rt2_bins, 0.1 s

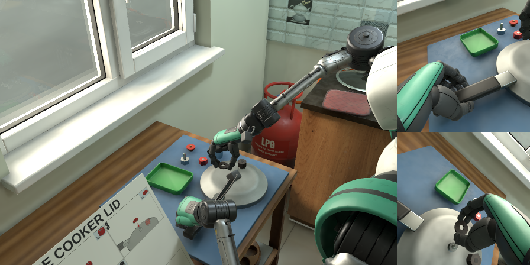R 530 -27 97, 2 6 -100, 96 27 3, 25, tips 15 27 124, 24 65 125, 7 67 125, -10 43 56, -22 42 51. L 476 145 45, 9 -40 -91, -99 -12 -4, 26, tips 15 -25 124, 21 -66 125, 4 -66 125, -12 -66 121, -28 -65 109. Base. Camera -2 690 819, 54 -62 -56, -76 -64 -3

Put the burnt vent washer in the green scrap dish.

0 141 138 128 135 127 117 229 128 128 128 128 128 128 128 128 128 128 128 128 128 128 128 128 128 128 128 128 128 226 128 128 128 128 128 128 128 128 128 128 128 128 128 128 128 128 128 128
